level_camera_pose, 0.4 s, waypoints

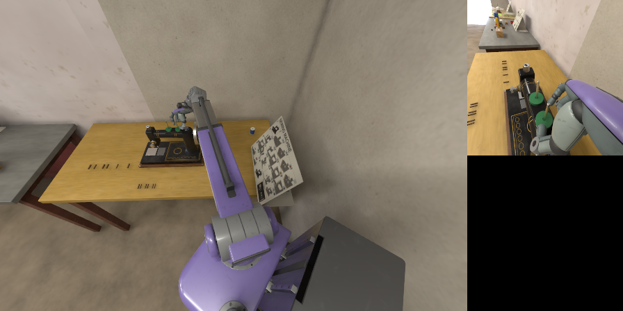R -307 631 685, -22 88 -42, -77 11 63, 18, tips 16 21 105, 16 77 106, 7 33 71, -8 29 64, -18 31 57. Base. Head -55 52. Camera 1669, 0 79 61, 100 0 0
R423658421478588458423511563018t500500500i500500500m500500500r500500500l500500500 B500500500 E500500

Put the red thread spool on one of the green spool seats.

R423652421479588458422511562018t500500499i500498500m500503514r500501507l500500510
